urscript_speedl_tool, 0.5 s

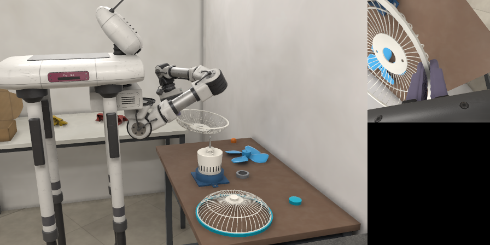R -36 474 1738, 30 95 -13, -90 32 29, 7. Base. Camera 710, 0 29 96, 100 1 0

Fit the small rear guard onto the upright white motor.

speedl(in_tool([0.075, -0.115, -0.021, 0.07, 0.24, 0.57]), a=5)
rq_move(254)
set_base([0.000, 0.000, 0.000])
